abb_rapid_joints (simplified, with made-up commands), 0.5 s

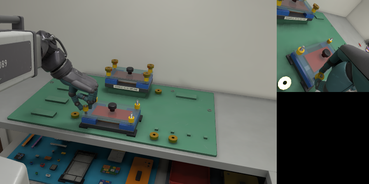R joints 4 76 33 -38 -70 88, 579 -141 82, 0 0 -100, 17 -98 0, 0, tips 15 34 122, 16 61 122, 7 33 73, -8 29 66, -17 31 58. Torso joints 710. Base. Camera -166 -246 536, 88 -7 -47, -5 -100 5
MoveAbsJ [3.9,75.5,33.1,-38.4,-70.2,87.8], v10, fine, tool0;
g_MoveTo 0.0;
Set_thumb [15.4,33.6,121.5];
Set_index [16.2,61.0,122.0];
Set_middle [6.7,32.9,72.8];
Set_ring [-7.8,29.2,66.4];
Set_little [-17.0,30.6,58.5];
Set_torso [710.2];
Set_base [0.0,0.0,0.0];

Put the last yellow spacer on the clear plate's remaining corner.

MoveAbsJ [4.0,74.2,36.3,-38.7,-69.2,88.6], v30, fine, tool0;
Set_thumb [16.3,40.8,119.3];
Set_index [17.2,53.4,120.1];
Set_middle [6.7,33.0,72.8];
Set_ring [-8.0,29.4,65.3];
Set_little [-16.6,30.6,59.1];
